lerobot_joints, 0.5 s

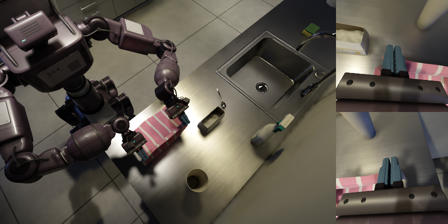R joints 91 33 -80 99 -159 83 95, 710 27 124, 88 -2 -48, -2 -100 1, 2. L joints 43 53 -25 112 20 -66 -130, 714 273 126, 88 -2 -48, -2 -100 0, 2. Torso joints 212. Camera 886 -3 925, -30 28 -91, 67 74 0
{"right_j1.pos": 90.7, "right_j2.pos": 33.2, "right_j3.pos": -80.0, "right_j4.pos": 98.7, "right_j5.pos": -159.3, "right_j6.pos": 82.7, "right_j7.pos": 95.1, "right_grip.pos": 2, "left_j1.pos": 43.5, "left_j2.pos": 53.2, "left_j3.pos": -25.4, "left_j4.pos": 112.4, "left_j5.pos": 20.2, "left_j6.pos": -65.8, "left_j7.pos": -130.1, "left_grip.pos": 2, "t1.pos": 212.5}

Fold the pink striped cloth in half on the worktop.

{"right_j1.pos": 97.4, "right_j2.pos": 30.4, "right_j3.pos": -98.6, "right_j4.pos": 109.9, "right_j5.pos": -163.9, "right_j6.pos": 92.4, "right_j7.pos": 116.9, "right_grip.pos": 6, "left_j1.pos": 27.1, "left_j2.pos": 53.5, "left_j3.pos": -23.5, "left_j4.pos": 124.7, "left_j5.pos": 4.1, "left_j6.pos": -61.2, "left_j7.pos": -123.0, "left_grip.pos": 0, "t1.pos": 213.0}
